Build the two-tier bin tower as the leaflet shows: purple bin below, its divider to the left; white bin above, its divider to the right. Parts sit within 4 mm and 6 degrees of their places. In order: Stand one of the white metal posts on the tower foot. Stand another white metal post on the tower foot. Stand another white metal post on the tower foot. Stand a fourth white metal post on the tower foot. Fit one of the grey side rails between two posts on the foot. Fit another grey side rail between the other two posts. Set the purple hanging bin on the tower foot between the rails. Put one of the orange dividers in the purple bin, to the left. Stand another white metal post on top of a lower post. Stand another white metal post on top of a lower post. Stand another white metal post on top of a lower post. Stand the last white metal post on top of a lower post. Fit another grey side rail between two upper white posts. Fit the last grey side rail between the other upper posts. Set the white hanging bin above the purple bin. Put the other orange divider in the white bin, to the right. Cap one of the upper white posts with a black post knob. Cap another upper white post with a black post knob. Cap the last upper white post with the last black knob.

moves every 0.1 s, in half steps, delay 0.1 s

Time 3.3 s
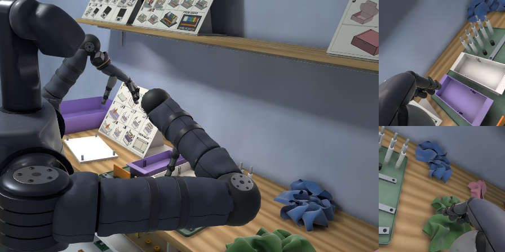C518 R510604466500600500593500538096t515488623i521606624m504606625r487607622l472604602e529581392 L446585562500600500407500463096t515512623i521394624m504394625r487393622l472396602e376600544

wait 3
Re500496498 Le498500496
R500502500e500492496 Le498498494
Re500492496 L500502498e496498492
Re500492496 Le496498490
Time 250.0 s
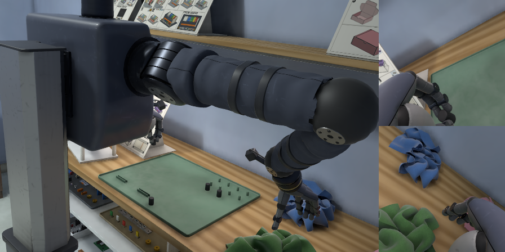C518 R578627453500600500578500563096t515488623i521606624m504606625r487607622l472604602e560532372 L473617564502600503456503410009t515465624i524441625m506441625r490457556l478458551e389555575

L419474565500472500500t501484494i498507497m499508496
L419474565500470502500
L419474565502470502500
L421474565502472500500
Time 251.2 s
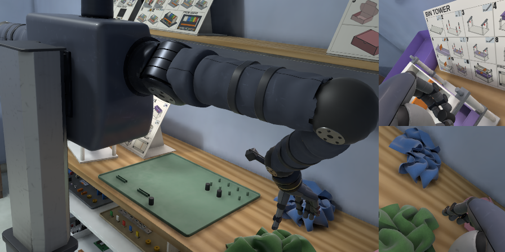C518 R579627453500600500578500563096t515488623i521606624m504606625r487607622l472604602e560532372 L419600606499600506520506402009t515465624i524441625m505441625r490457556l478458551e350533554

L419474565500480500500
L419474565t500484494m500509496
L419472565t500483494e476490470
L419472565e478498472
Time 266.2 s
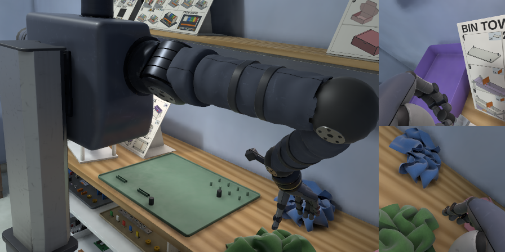C518 R578627453500600500578500563096t515488623i521606624m504606625r487607622l472604602e560531372 L396599667499600506509506401009t514464624i524441625m506440625r490457556l478459551e366538567

Lt500488496i499505498m500507497
L500502500500500498500t500489496
L500506502498500496500t500490497
L502506502496500494500
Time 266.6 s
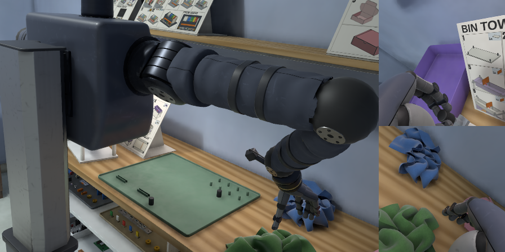C518 R578627453500600500578500563096t515488623i521606624m504606625r487607622l472604602e560531372 L396599667501600505509505401009t514465624i524441625m506440625r490457556l478459551e366539567

L502506500494500492500
L500508500
L500510500
L502512500
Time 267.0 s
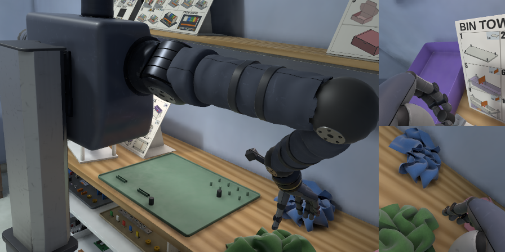C518 R578627453500600500578500563096t515488623i521606624m504606625r487607622l472604602e560531372 L397601667504600502509502400010t514465624i524441624m506440625r490457556l478459551e367539568

L500512500
L500510500
L500510500
L502512500
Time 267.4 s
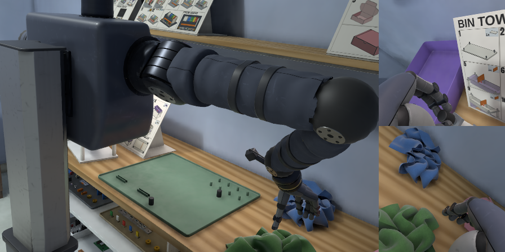C518 R578627453500600500578500563096t515488623i521606624m504606625r487607622l472604602e560531372 L397604667504600502509502400010t514465624i524441624m506440625r490457556l478459551e367540568

L500512500
L500512500
L500510500
L500510500
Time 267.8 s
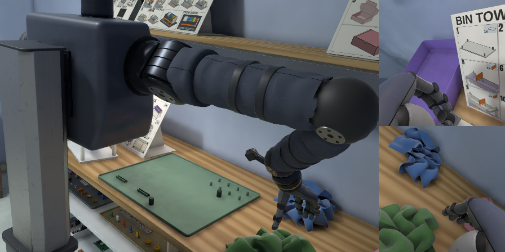C518 R578627453500600500578500563096t515488623i521606624m504606625r487607622l472604602e560531372 L397606667504600502509502400010t514465624i524441624m506440625r490457556l478459551e368541568

hold
Lt501488496
Lt501485495i498506498m500508497
Lt502483494i498507498m500509496
Lt501486495i499506498m500507497
Lt500495499i500502499m500502499
Lt500501500i500499500m500499500
Lt500503500i500498500m500498500
Lt500504500i500497500m500497500
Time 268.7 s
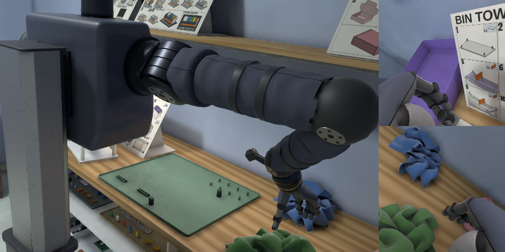C518 R578627453500600500578500563096t515488623i521606624m504606625r487607622l472604602e560531372 L397606667504600503509502400012t514466624i524440625m506439625r490457556l478459551e368541568

Lt500504500i500496500m500496500
Lt501508500i500492500m500493500r500502504l500501504
Lr500501504l500501503
Li500496501r500502507l501502506
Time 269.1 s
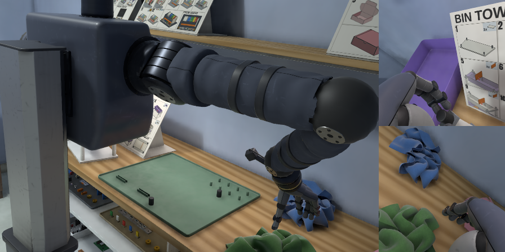C518 R578627453500600500578500563096t515488623i521606624m504606625r487607622l472604602e560531372 L397607667504600502509502400024t514473624i524434625m506433625r490458558l478459553e368541568

Li500498501m500499501l501500503
Lr500500504l500500503
Lr500500502l500500502
L500494498r500500502
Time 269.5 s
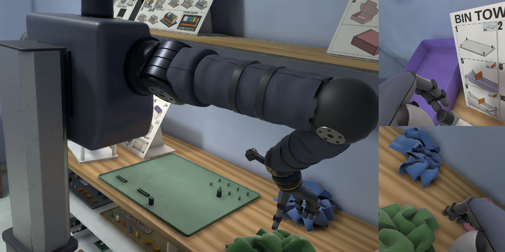C518 R578627453500600500578500563096t515488623i521606624m504606625r487607622l472604602e560531372 L397607667504600502509502400030t515476624i524431626m506431625r490459564l478460557e368541568

L500468498
L506444494500504500500r500500502l501500501
L532454472500512500500
L559480447498516500500
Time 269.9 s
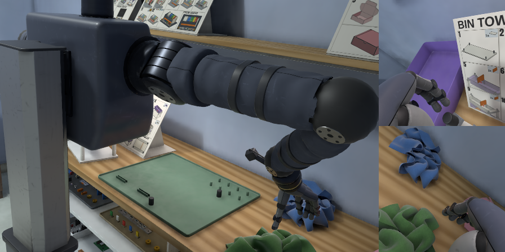C518 R578627453500600500578500563096t515488623i521606624m504606625r487607622l472604602e560531372 L398599666504600503507502400030t515476624i524431626m506431626r490460566l478460559e365538567

L575504435498518500500l500501501
L581520431500520500500
L583528429500520500500
L581528431498520500500
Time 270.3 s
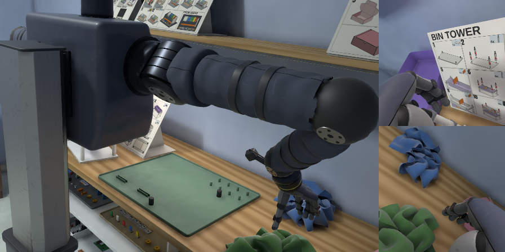C518 R578627453500600500578500563096t515488623i521606624m504606625r487607622l472604602e560531372 L415601652504600502493502400030t515476624i524431626m506431626r490460566l478461560e361538564

L581528431498520500500
L581526429498520500500
L581526429498520500500e512502510
L581526429500520500500
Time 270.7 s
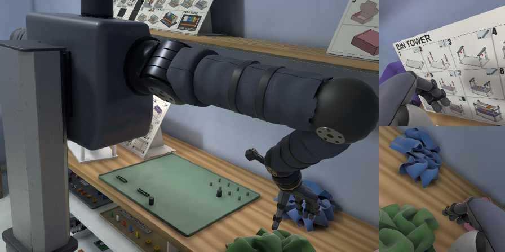C518 R578627453500600500578500563096t515488623i521606624m504606625r487607622l472604602e560532372 L432607636504600501478501402030t515476624i524431626m506431626r490460566l478461560e363539565

L581526431500520500500
L581528429498520502500
L581526429500520502500
L581526429500520500500
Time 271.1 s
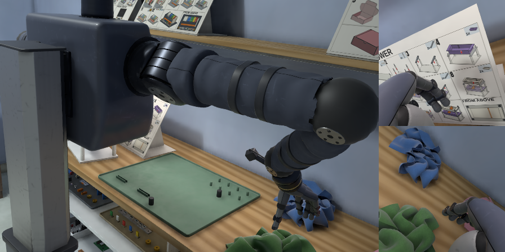C518 R578627453500600500578500563096t515488623i521606624m504606625r487607622l472604602e560532372 L450613621503600500464501407030t515476624i524431626m506431626r490460566l478461560e368543569

L581528431500520500500
L581528431500520500500e548522522
L581526429500520500500e554522521
L581524429500518500500
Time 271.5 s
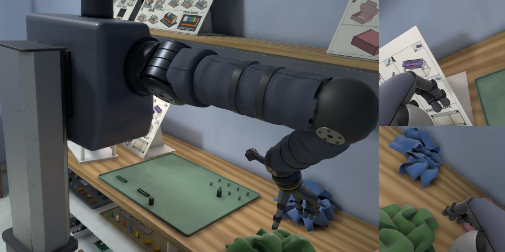C518 R578627453500600500578500563096t515488623i521606624m504606625r487607622l472604602e560532372 L468619606503600500450501413030t515476624i524431626m506431626r490460566l478461560e379548573

L581526429500518502500
L581526431500520502500
L581526431500520500500e570530511
L581526429500520500500e572526509
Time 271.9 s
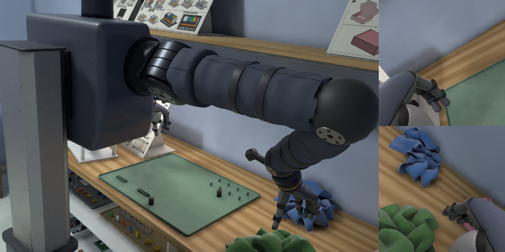C518 R578627453500600500578500563096t515488623i521606624m504606625r487607622l472604602e560532372 L486624590502600500438501422030t515476624i524431626m506431626r490460566l478461560e393555576

L581526429500520500500
L581526429500520500500
L579526431500520500500
L579526429500520500500e582528489
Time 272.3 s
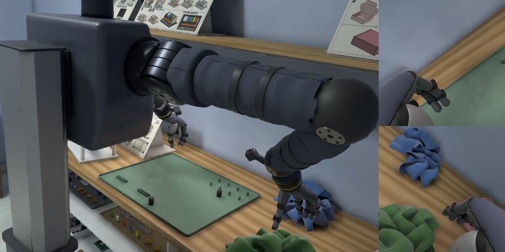C518 R579627453500600500578500563096t515488623i521606624m504606625r487607622l472604602e560532372 L504630575501600500427501432030t515476624i524431626m506431626r490460566l478461560e410563576

L581526429500520500500e584526485
L581526429500518500500e586524481
L581526429500518500500
L581524431502520500500
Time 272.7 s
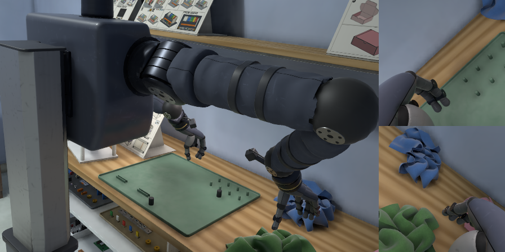C518 R578627453500600500578500563096t515488623i521606624m504606625r487607622l472604602e560532372 L521636560500600499418500443030t515476624i524431626m506431626r490460566l478461560e429568572

L579526429502520500500
L575528431500520500500e578516459
L561534445500516500500e564514461
L544536464500512498500e544516468
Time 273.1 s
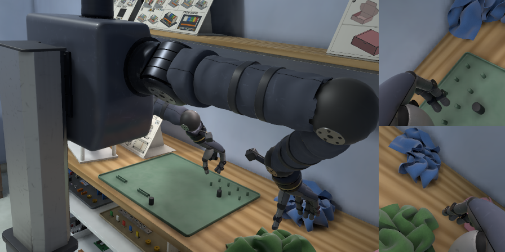C518 R579627453500600500578500563096t515488623i521606624m504606625r487607622l472604602e560531372 L538642545500600500410500456030t515476624i524431626m506431626r490460566l478461560e445572563

L520526482
L504508496
hold
L498500502
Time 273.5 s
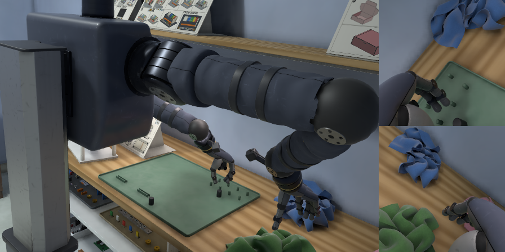C518 R579627453500600500578500563096t515488623i521606624m504606625r487607622l472604602e560532372 L542646541500600500409500460030t515476624i524431626m506431626r490460566l478461560e448574561

L500504502
L498526500
L496550498
L496554498
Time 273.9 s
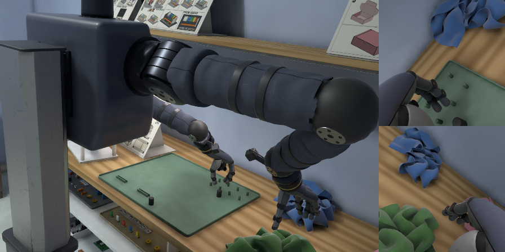C518 R579627453500600500578500563096t515488623i521606624m504606625r487607622l472604602e560532372 L542650541500600500409500459030t515476624i524431626m506431626r490460566l478461560e448577559

L498542500
L500522500
hold
hold
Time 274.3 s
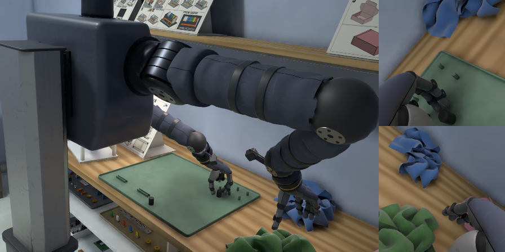C518 R579627453500600500578500563096t515488623i521606624m504606625r487607622l472604602e560531372 L542658541500600500409500460030t515476624i524431626m506431626r490460566l478461560e448579556

hold
Lt500493501i500509500m500509500
Lt500489501i500512500m500512500
Li500506500m500506500
Li499505500m500505500
